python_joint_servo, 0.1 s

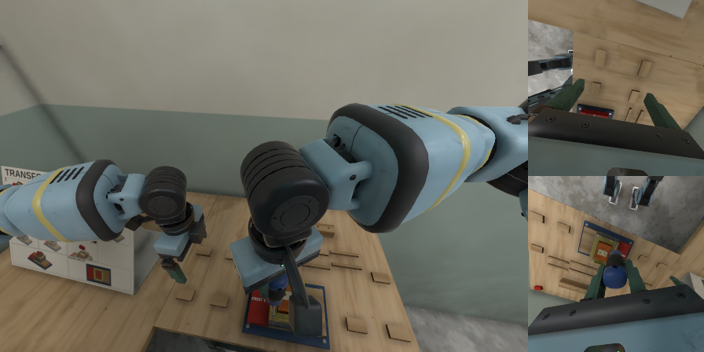R joints 128 17 -90 123 105 -86 79, 316 -18 237, 0 -1 -100, -44 90 -1, 33. L joints 109 44 -93 118 85 -87 -24, 425 175 131, 0 1 -100, 99 -15 0, 106. Torso joints 441. Head 0 38. Camera 180 0 566, 79 0 -62, 0 -100 0
right.servo_j([2.227, 0.294, -1.575, 2.141, 1.826, -1.506, 1.378])
right.gripper.move(0.033)
left.servo_j([1.910, 0.764, -1.622, 2.058, 1.488, -1.514, -0.427])
left.gripper.move(0.106)
torso.move(0.441)
head.move(0.000, 0.665)

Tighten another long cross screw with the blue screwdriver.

right.servo_j([2.279, 0.292, -1.620, 2.145, 1.845, -1.456, 1.884])
right.gripper.move(0.000)
left.servo_j([1.917, 0.765, -1.618, 2.060, 1.492, -1.518, -0.427])
torso.move(0.439)
